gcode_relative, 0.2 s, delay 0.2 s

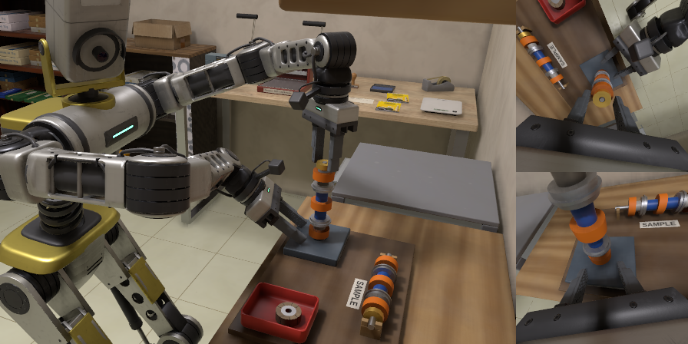R 484 43 45, 76 16 -63, 21 -98 0, 54. L 523 50 203, 0 0 -100, -71 70 0, 42. Base. Camera 648 -786 554, -27 87 -41, 95 31 2

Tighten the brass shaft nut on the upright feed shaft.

T2 G91 G1 X0.4 Y0.2 Z-0.2 A-0.1 B-0.2 C23.6 S41.9
